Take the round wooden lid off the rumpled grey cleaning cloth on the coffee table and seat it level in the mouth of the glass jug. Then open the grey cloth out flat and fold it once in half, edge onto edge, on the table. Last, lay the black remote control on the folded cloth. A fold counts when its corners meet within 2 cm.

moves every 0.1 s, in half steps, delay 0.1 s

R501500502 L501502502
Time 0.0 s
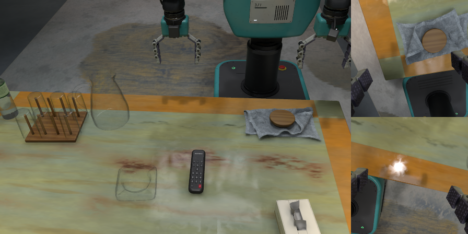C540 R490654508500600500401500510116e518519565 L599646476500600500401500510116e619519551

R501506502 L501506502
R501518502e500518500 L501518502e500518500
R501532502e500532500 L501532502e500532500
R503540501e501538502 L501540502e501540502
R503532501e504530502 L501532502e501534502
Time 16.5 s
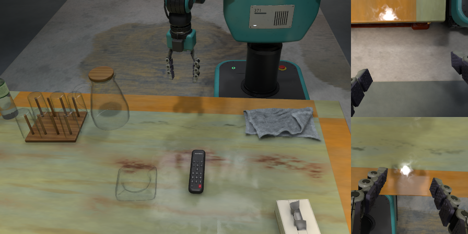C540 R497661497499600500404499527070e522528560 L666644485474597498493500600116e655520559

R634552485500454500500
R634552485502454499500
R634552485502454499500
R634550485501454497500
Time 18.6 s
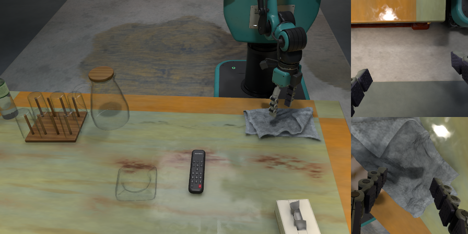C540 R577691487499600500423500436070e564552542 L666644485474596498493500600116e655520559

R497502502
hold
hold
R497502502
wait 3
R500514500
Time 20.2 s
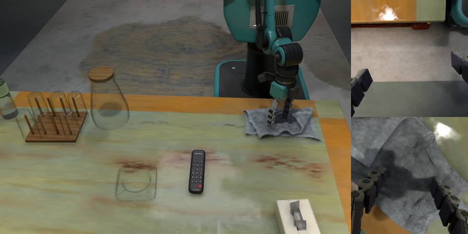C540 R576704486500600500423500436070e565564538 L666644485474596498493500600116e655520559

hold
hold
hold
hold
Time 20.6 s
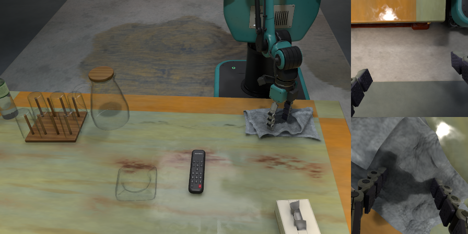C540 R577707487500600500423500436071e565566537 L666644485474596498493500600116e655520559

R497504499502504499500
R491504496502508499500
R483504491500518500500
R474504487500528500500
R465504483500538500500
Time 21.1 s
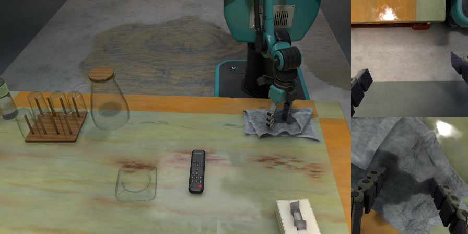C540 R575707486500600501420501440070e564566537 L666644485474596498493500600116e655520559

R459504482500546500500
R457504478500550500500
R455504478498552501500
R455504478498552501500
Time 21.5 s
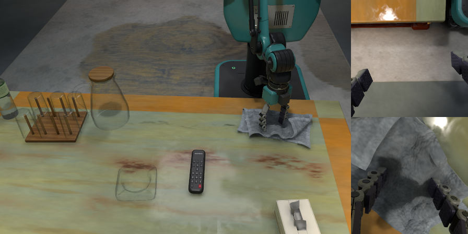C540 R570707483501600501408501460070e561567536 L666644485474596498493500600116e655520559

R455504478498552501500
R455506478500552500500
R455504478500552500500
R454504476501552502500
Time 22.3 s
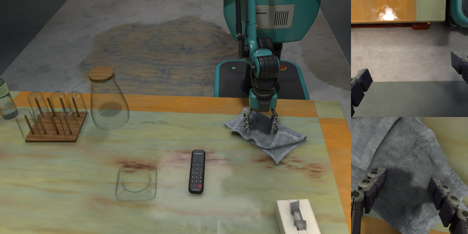C540 R557707476501600501401501512070e553569535 L666644485474596498493500600116e655520559

R456504479498548501500
R461504481501542502500
R469504486501534502500
R478504490501524502500
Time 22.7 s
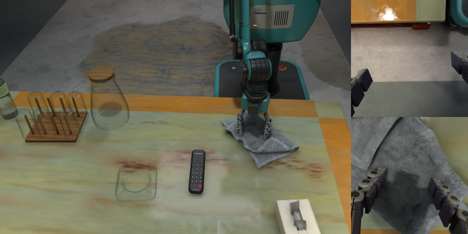C540 R551707473501600500406501535070e549570534 L666644485474596498493500600116e655520559

hold
R492504498498508501500
hold
hold
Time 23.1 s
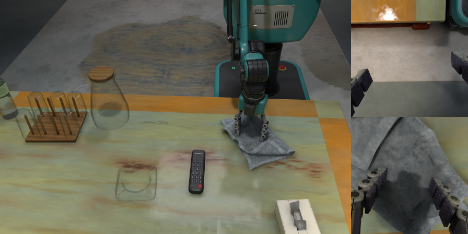C540 R549707472501600501410500543070e547571534 L666644485474596498493500600116e655520559

hold
R498488501500494500500
R500474500500488500490
R508462493501482502490
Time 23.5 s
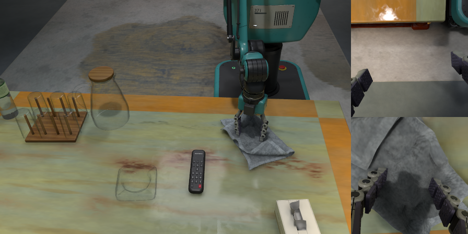C540 R549706472501600500409501542070e547570534 L666644485474596498493500600116e655520559

R519462485499478503460
R530470476499476503460
R535484468498478501460
R533498469500480500500
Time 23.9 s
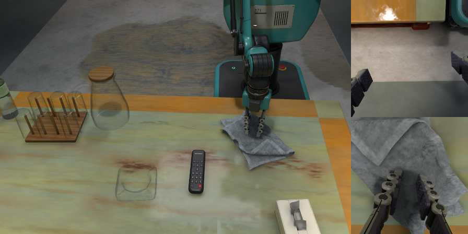C540 R552701470499600500405499532016e549566535 L666644485474596498493500600116e655520559

R529512474500484500500
R518526483
R509532483497494499500
R499526470491492501500
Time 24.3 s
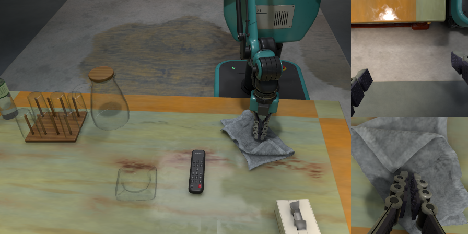C540 R556702466499600501403499524005e552569535 L666644485474596498493500600116e655520559

R495518452485488502500
R491508433479484503500
R491500420474482503500
R491488417477480504500
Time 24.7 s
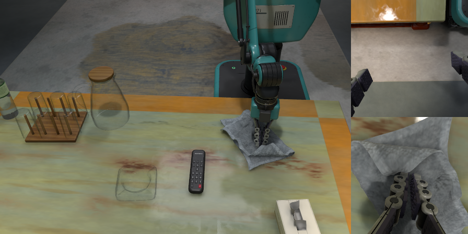C540 R556705458499600493402500518005e552574534 L666644485474596498493500600116e655520559

R490472423481476504540
R483444447492468502540
R473422481504460502540
R454420529513456502540
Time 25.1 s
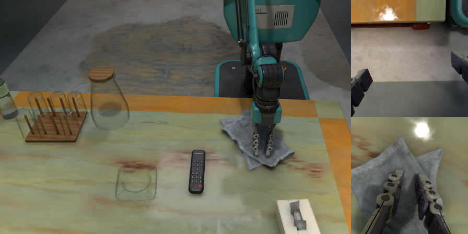C540 R554700447498599485400499505032e551575534 L666644485474596498493500600116e655520559

R438430568517454502537
R427446593519456501500
R424456600517458502500
R435466586514466501500
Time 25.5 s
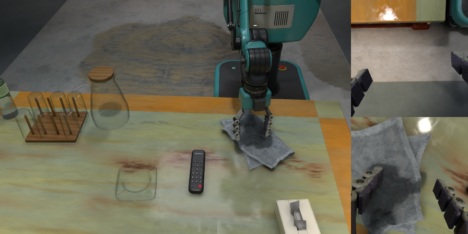C540 R545689456500600493402499481080e546563536 L666644485474596498493500600116e655520559

R450474569513474502500
R469484543
R484494523505492501500
hold
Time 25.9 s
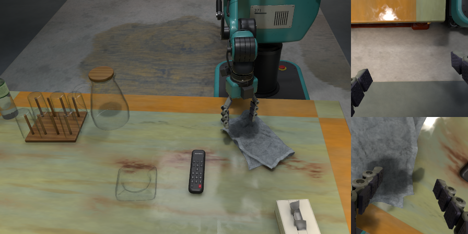C540 R538685466500600499405499468080e542555539 L666644485474596498493500600116e655520559

hold
hold
hold
R503514494502500499460
R506532483
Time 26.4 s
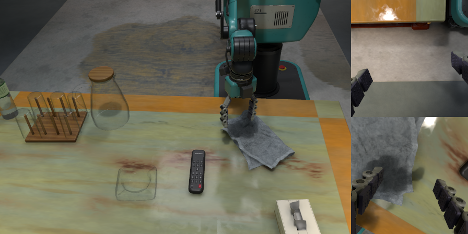C540 R537685467499600500406499467080e541555539 L666644485474596498493500600116e655520559

R511558471
R512580465
R512584472
R506578483
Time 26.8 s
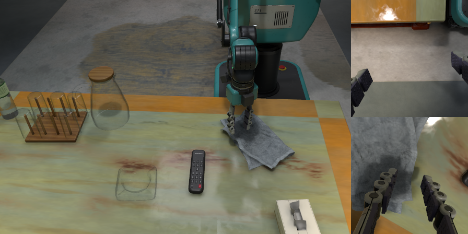C540 R538692463500600501406500467040e542562536 L666644485474596498493500600116e655520559

R503560494
R500544500
R500528500
hold
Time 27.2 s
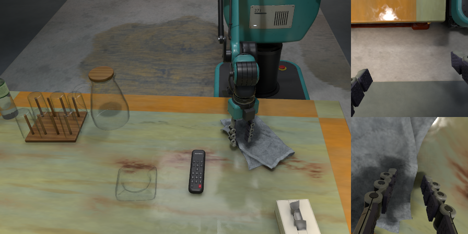C540 R539702461500600501406500467040e542572534 L666644485474596498493500600116e655520559

hold
hold
R499500503499500498460
hold
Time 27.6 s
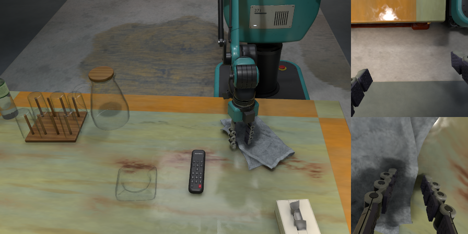C540 R539704461500600501406500467040e542574534 L666644485474596498493500600116e655520559

hold
R498500501500500500500
hold
hold
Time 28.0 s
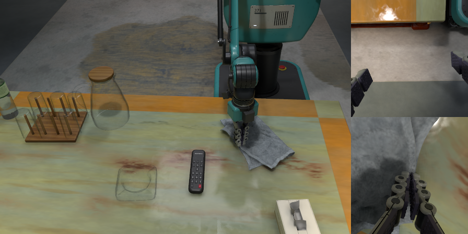C540 R539704461500600500406500467002e542574534 L666644485474596498493500600116e655520559

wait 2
R513488506
R527476514
R546462524
R559456530
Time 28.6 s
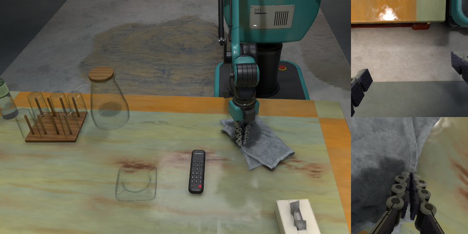C540 R540702461500600500406500467002e543572534 L666644485474596498493500600116e655520559

R571460535
R580466539
R584478541
R585486543
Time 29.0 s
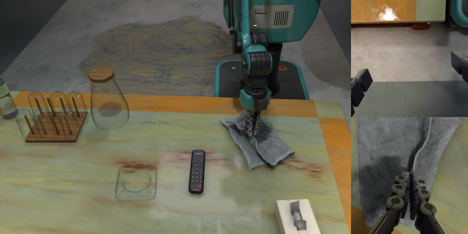C540 R550696466500600500406500467002e548564536 L666644485474596498493500600116e655520559

R586496545
R586504545
R588512544
R588516544
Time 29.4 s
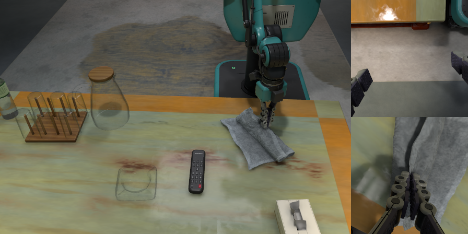C540 R563695473500600500406500467002e556560538 L666644485474596498493500600116e655520559

R587522542
R585524543
R585526543
R584528541
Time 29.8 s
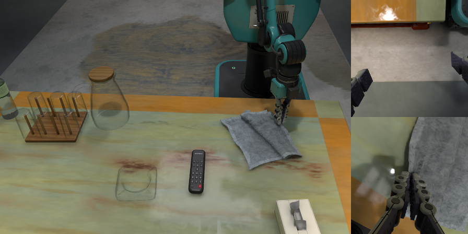C540 R577697479500600500406500467002e564561539 L666644485474596498493500600116e655520559

R581526541
R576524539
R572522537
R569520536
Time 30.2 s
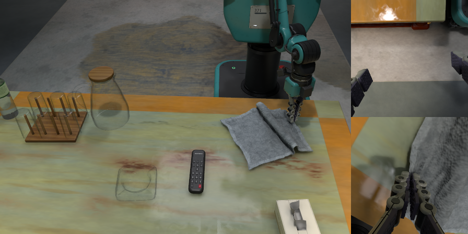C540 R589701485500600500406500467002e572563540 L666644485474596498493500600116e655520559

R563518533
R553514527
R537510520
hold
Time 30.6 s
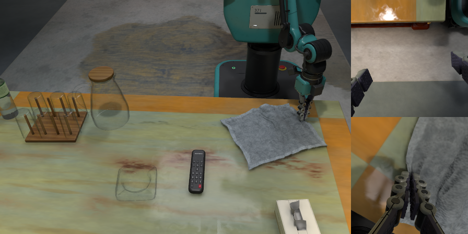C540 R599704490500600500406500467002e578565542 L666644485474596498493500600116e655520559

hold
hold
hold
R500500500498500501528
hold
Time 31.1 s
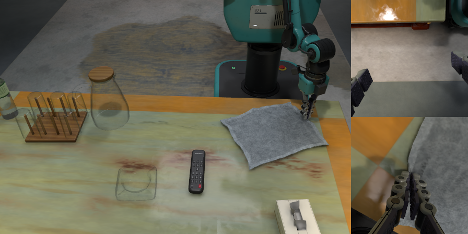C540 R602704492500600500406500467002e580565542 L666644485474596498493500600116e655520559

hold
hold
hold
hold
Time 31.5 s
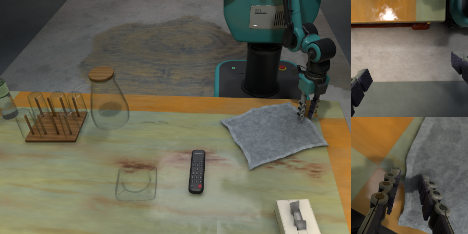C540 R602704491500600500406500467030e580565543 L666644485474596498493500600116e655520559

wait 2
R498498501
R498486501
R498468501
R498442504
R492418509500500500540
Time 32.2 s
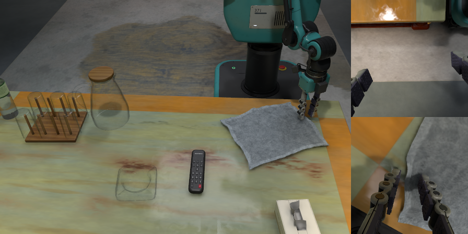C540 R602702491500600500406500467030e580564543 L666644485474596498493500600116e655520559

R476406523500500500540
R459406540499500498540
R446416554499500498540
R440428560499500498540
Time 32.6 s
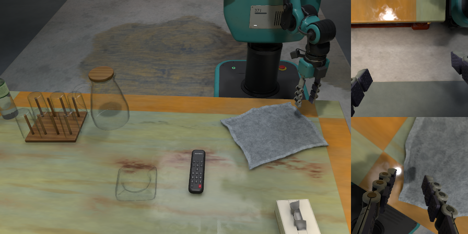C540 R599688495500600500406500467055e577551547 L666644485474596498493500600116e655520559

R448444553500500500540
R457460541500500500540
R473476525501500502527
hold
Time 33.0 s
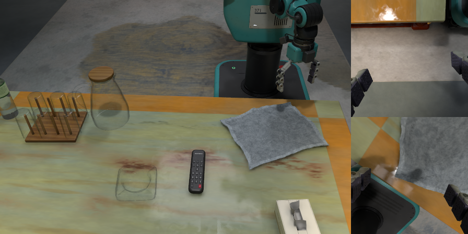C540 R591679502500600499406500467115e572540552 L666644485474596498493500600116e655520559

hold
hold
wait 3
R507516496498500501460
R518532487498502504460
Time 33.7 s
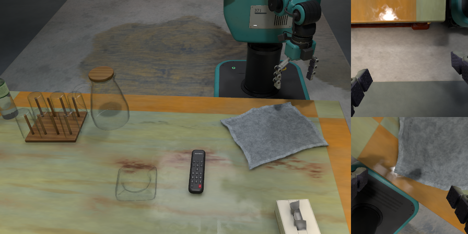C540 R590678503500600500406500467116e572538553 L666644485474596498493500600116e655520559

R533560474496504509460
R547582461496506514500
R553602456496508516460
R556610456495508515460
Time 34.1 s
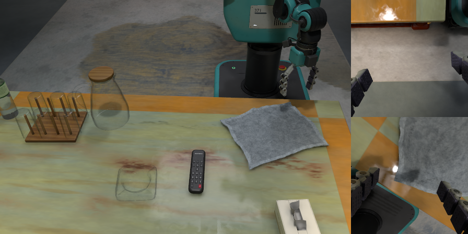C540 R594685500496600498405496468081e576545550 L666644485474596498493500600116e655520559

R541602467495506512475
R524588482
R509566492
R502548499
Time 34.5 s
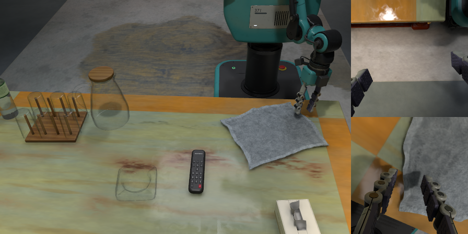C540 R601701494489599497405488472040e584562545 L666644485474596498493500600116e655520559

R500528500
hold
hold
R498506501500500500460
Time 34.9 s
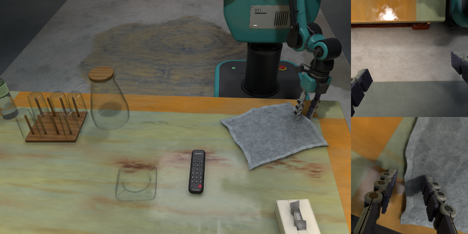C540 R601706494488599496405488472040e585567544 L666644485474596498493500600116e655520559

hold
R498504501500500500500
hold
hold
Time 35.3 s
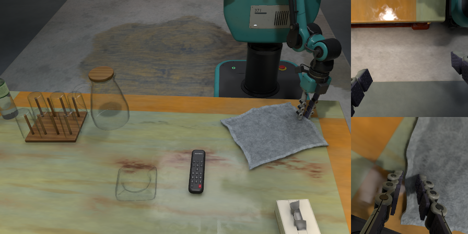C540 R601707494489599497405488472010e584567544 L666644485474596498493500600116e655520559

hold
hold
hold
R489488497502500496500
R478472494506500490500
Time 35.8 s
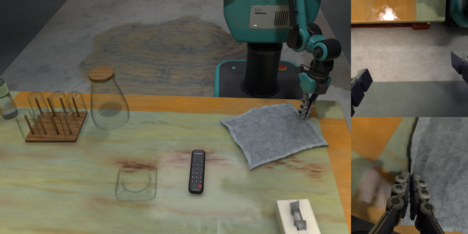C540 R601707494488599497405488472002e584567544 L666644485474596498493500600116e655520559

R458450487510500485500
R444436484514500480500
R427434478514500485500
R416438475513502490500
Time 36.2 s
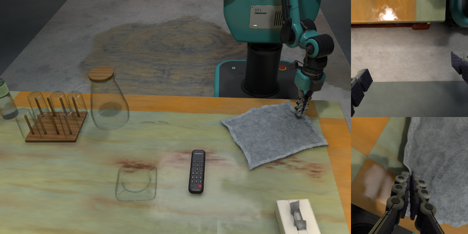C540 R595699492496600502404496472002e579562543 L666644485474596498493500600116e655520559

R408446473511500498500
R402456471510500501500
R400466470509500504500
R394476469508500502500
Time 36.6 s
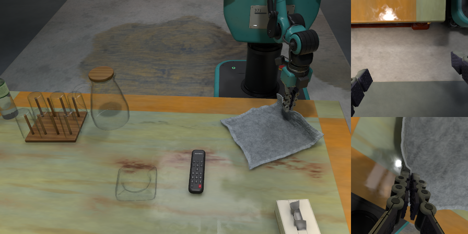C540 R582691488498600508404500472002e568555542 L666644485474596498493500600116e655520559

R394484469508500502500
R391492468506500503500
R391498468
R390502469
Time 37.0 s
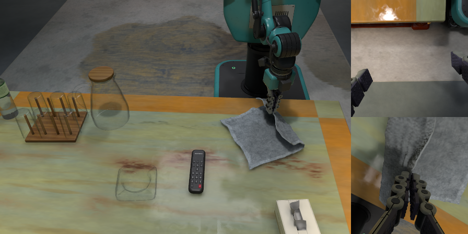C540 R566688483497599513404501472002e559555540 L666644485474596498493500600116e655520559

R391506471
R391510471500500500500
R392518470
R395526471
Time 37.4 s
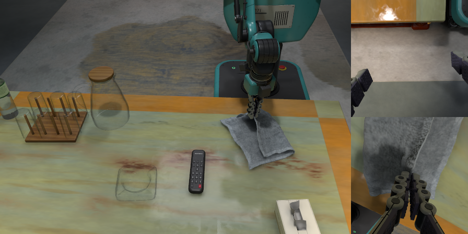C540 R549689478496599513404500472002e550557538 L666644485474596498493500600116e655520559

R401538472
R410546476496500500500
R433556484489500497500
R457560493481500495500
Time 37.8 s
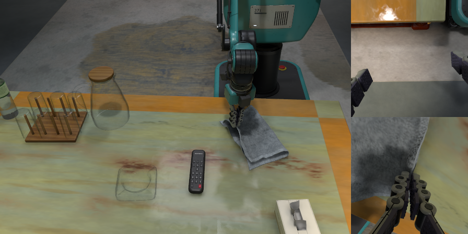C540 R535695473497599513404500472002e542563536 L666644485474596498493500600116e655520559

R478558499478500494500
R492550502478500494500
R497534502
hold
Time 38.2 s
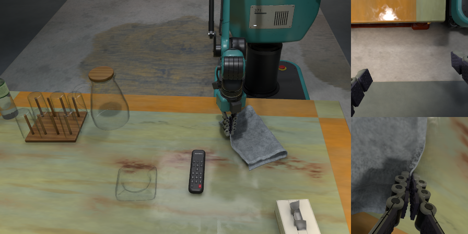C540 R531703473499600502404500472002e538568535 L666644485474596498493500600116e655520559

hold
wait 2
R501502502500500500528
hold
hold
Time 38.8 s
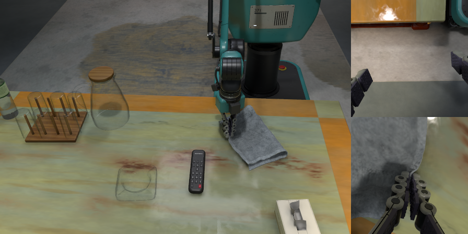C540 R531704473500600500404500472002e537569535 L666644485474596498493500600116e655520559

hold
R498500501
hold
hold
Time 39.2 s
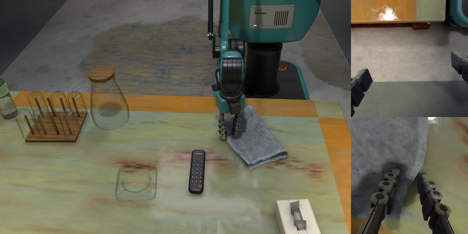C540 R531705473500600500404500472030e537569535 L666644485474596498493500600116e655520559

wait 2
R501490502
R501472502499500498540
R499440505499500498540
R494408510500500500540
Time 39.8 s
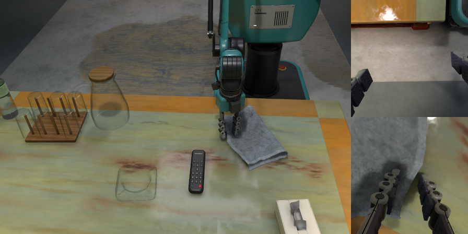C540 R531702473500600500404500472030e537567535 L666644485474596498493500600116e655520559

R488388528500500500540
R480382549498500501540
R473386569498500501540
R468392581500500500540
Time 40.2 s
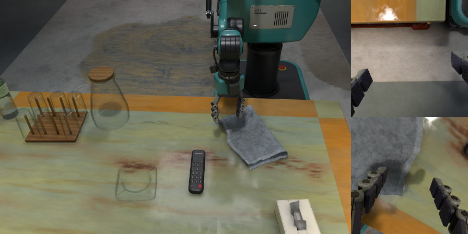C540 R529686477500600500404500472073e537553540 L666644485474596498493500600116e655520559

R470408575500500500535
R476428562
R483454542
R491474524
